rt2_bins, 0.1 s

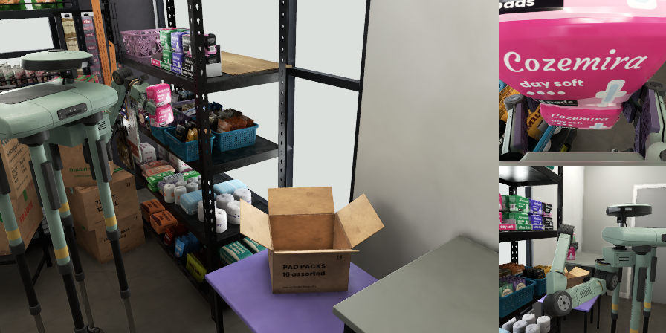R 434 -194 1175, -9 -88 -46, -99 11 0, 85. Base. Camera -927 -1334 1641, 81 43 -40, 46 -89 -2

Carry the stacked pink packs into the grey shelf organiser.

0 136 142 139 128 128 141 77 128 128 128
